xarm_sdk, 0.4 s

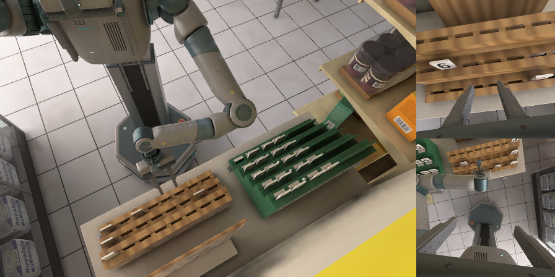R 359 53 643, 0 0 -100, 0 -100 0, 128. L 574 133 120, 40 16 -90, 35 -94 -1, 51. Base. Camera 867 236 1150, -42 7 -90, 14 99 1
right.set_servo_cartesian([358.8, 53.0, 642.7, 179.9, 0.1, 0.0])
right.set_gripper_position(850)
left.set_servo_cartesian([573.6, 132.7, 119.8, -179.7, -25.5, 20.5])
left.set_gripper_position(337)
base.move(0.0, 0.0, 0.0)

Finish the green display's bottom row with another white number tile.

right.set_servo_cartesian([358.7, 52.4, 642.6, 180.0, 0.1, 0.0])
left.set_servo_cartesian([614.5, 25.2, 116.9, -180.0, -25.7, 20.5])
base.move(0.0, -0.1, 0.0)
